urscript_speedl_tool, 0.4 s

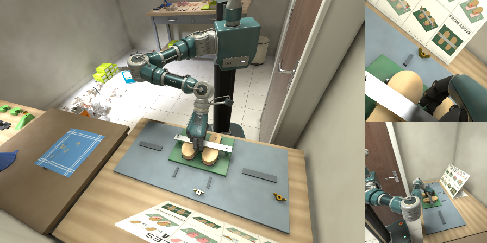R 13 581 452, 0 100 -1, -37 -1 -93, 42, tips 15 18 124, 24 75 125, 6 75 125, -10 40 63, -21 39 58. Base. Camera 647, -8 70 71, 99 12 0

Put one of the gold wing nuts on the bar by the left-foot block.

speedl(in_tool([0.014, 0.050, -0.122, 0.00, 0.00, 0.00]), a=5)
rq_move(143)
set_thumb([0.000, 0.000, 0.000])
set_index([0.000, 0.000, 0.000])
set_middle([0.000, 0.000, 0.000])
set_ring([0.000, 0.000, 0.007])
set_little([0.000, 0.000, 0.000])
set_base([0.000, 0.000, 0.000])
